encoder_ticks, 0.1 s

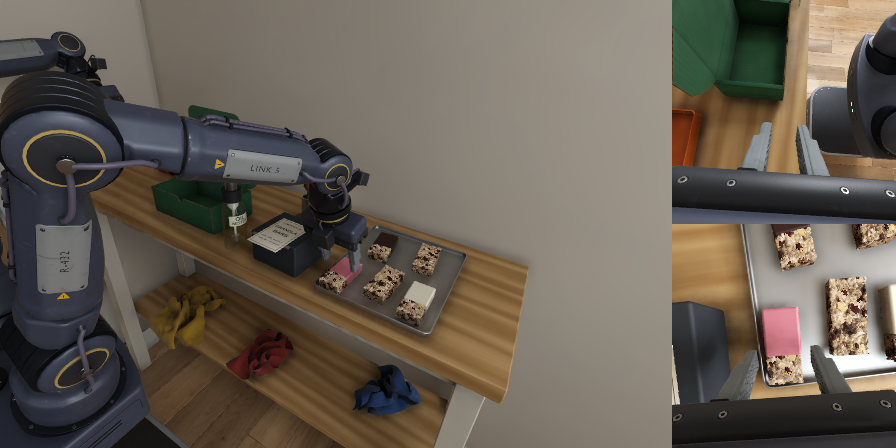R joints 4 7 -24 90 -8 58 -25, 446 -448 62, 31 -2 -95, -5 -100 0, 56. L joints 32 11 36 76 8 94 -86, 429 216 187, 0 -57 -82, -100 0 0, 26. Torso joints 350. Base. Camera -54 -710 460, 76 42 -49, 51 -86 6
2095,2128,1779,3067,1960,2712,1767,56,2418,2178,2462,2911,2141,3115,1066,26,350,0,0,2048

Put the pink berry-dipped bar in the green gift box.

2108,2148,1776,3100,1972,2660,1754,53,2418,2177,2462,2912,2141,3114,1066,26,351,0,0,2048
